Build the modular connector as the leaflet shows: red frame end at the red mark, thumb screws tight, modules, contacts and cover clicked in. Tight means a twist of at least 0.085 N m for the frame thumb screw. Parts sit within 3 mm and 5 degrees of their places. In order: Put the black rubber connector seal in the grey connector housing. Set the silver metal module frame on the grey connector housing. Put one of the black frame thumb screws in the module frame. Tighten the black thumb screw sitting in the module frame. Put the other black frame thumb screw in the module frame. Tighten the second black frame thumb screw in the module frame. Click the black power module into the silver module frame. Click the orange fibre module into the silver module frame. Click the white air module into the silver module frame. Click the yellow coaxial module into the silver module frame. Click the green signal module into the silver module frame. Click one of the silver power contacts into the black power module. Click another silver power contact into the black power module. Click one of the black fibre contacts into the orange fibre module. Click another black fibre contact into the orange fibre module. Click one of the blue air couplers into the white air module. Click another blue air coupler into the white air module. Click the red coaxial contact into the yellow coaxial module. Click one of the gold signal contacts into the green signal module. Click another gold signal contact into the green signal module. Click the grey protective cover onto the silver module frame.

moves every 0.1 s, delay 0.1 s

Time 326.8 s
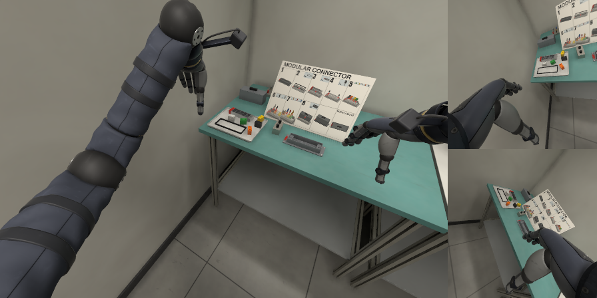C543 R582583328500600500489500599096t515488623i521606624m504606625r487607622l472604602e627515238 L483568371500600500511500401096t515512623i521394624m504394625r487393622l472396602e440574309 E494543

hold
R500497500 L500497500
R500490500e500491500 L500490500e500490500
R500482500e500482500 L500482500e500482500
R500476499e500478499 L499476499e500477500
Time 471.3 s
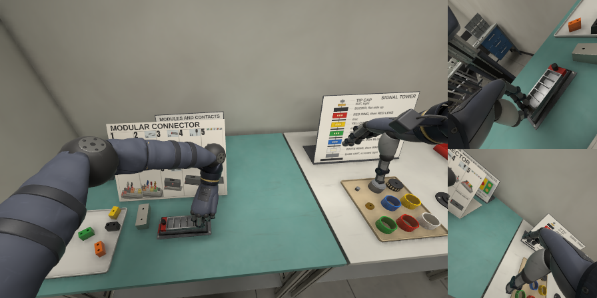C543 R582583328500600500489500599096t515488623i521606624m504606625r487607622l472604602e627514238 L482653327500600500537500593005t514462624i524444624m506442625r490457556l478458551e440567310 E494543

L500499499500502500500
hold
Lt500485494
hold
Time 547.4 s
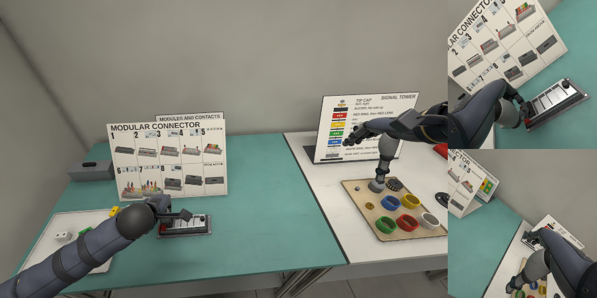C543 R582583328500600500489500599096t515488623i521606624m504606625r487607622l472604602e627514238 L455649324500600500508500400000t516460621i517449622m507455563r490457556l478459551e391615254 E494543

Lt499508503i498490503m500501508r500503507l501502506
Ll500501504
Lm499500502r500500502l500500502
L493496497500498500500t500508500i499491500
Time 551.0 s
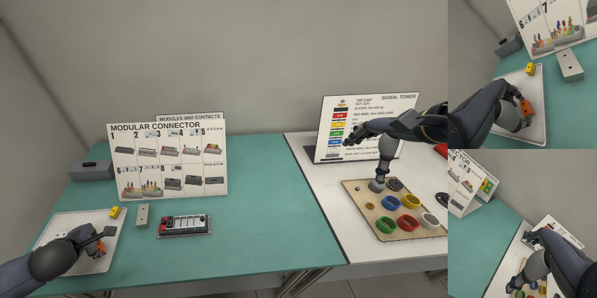C543 R582583328500600500489500599096t515488623i521606624m504606625r487607622l472604602e627514238 L403658304500600500555500416020t515477625i515429626m506456574r490460566l478461560e367585224 E494543

Lt502479494i503520494r500500497
L500497500t502477493i503522493m500500497r500500497l501500497
L500493500t502477493i503524493m500500497r500500497
L500489500m500500497r500500497l500500498
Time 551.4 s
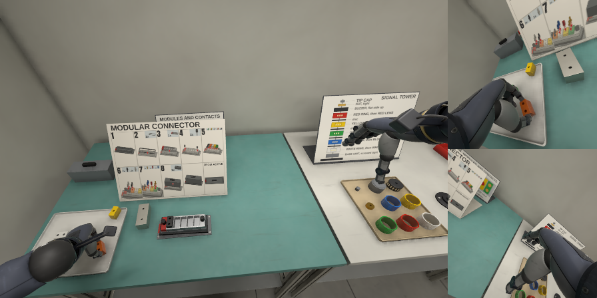C543 R582583328500600500489500599096t515488623i521606624m504606625r487607622l472604602e627514238 L403657304500600500555500416017t515475624i515430625m506456571r490460563l479461557e366584224 E494543

L500486500m500500497r500500497l500500498
L500487500m500500497r500500497l500500498
L500493500
L500497500m500500497r500499497l500499498
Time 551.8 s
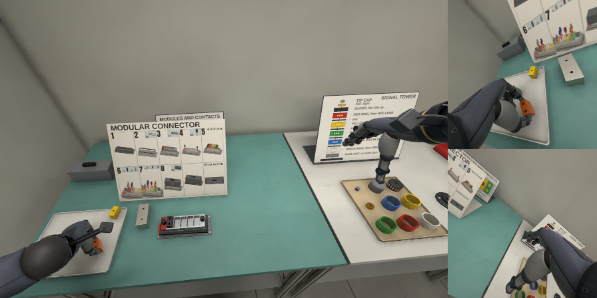C543 R582583328500600500489500599096t515488623i521606624m504606625r487607622l472604602e627514238 L403652304500600500555500416017t515475624i515430625m506456567r491460560l479461554e365581224 E494543

hold
hold
Lm500499498r499499499l500499498
hold
L508496503500502501500
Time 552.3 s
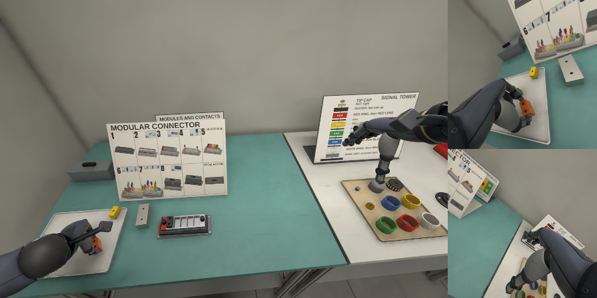C543 R582583328500600500489500599096t515488623i521606624m504606625r487607622l472604602e627514238 L403651304500600500555500416017t515475624i515430625m506456563r490459557l478459552e365581224 E494543

L523489508499505502500t501477493r500499499
L538484513498509503500
L547482516497512504500
L551482517497513504500
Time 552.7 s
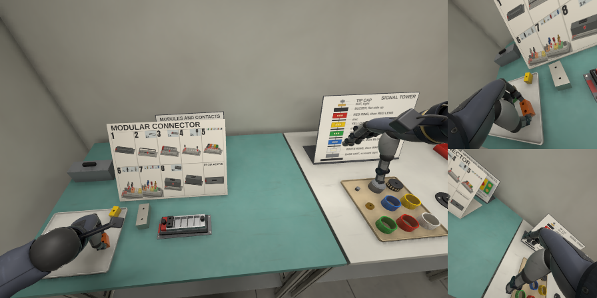C543 R582583328500600500489500599096t515488623i521606624m504606625r487607622l472604602e627514238 L414647308497600498546500411018t515475624i515430625m506455563r490458556l478459551e371595232 E494543

L553484518496513503500e530538545
L553488518496513503500e534532549
L554492519496513503500e537526550
L554495518496512503500
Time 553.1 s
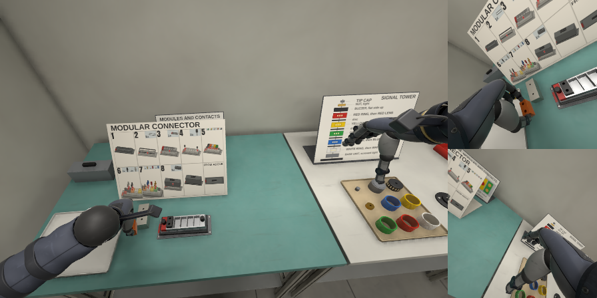C543 R582583328500600500489500599096t515488623i521606624m504606625r487607622l472604602e627514238 L437640316491599494528497404017t514475624i515430625m506455563r490458556l478459551e385610253 E494543

L554499518496512503500
L547504516497511502500
L534509512498508501500
L520510507498505501500
